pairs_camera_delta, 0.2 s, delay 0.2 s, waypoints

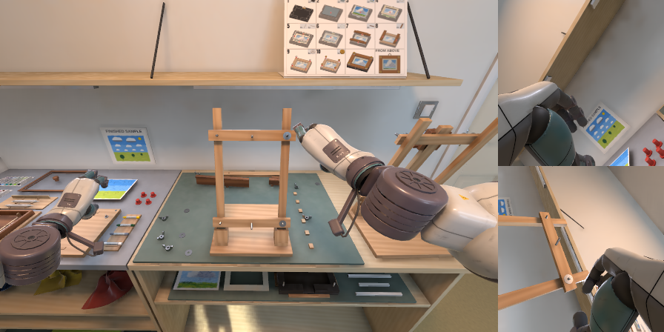R 169 -51 518, 16 -14 98, -64 -77 0, 19, tips 24 30 133, 25 86 136, 9 54 93. L -474 93 620, -37 15 92, -8 98 -19, 50, tips 21 -23 153, 34 -93 155, 9 -93 154. Base. Head 0 30. Camera 1442, 0 -87 -50

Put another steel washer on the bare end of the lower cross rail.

R: position x=+38 y=+19 z=+23 rotation rx=-3.5 ry=+4.0 rz=+8.1 grip=+1 thumb thumb_x=+0 thumb_y=-1 thumb_z=+0 index index_x=+0 index_y=-1 index_z=+0 middle middle_x=+0 middle_y=+0 middle_z=+0 | L: position x=+0 y=+0 z=+1 rotation rx=+0.3 ry=+0.3 rz=-0.1 grip=+1 thumb thumb_x=+0 thumb_y=+0 thumb_z=+0 middle middle_x=+0 middle_y=-1 middle_z=+0 | base forward=+0 left=+0 turn_left=+0.0
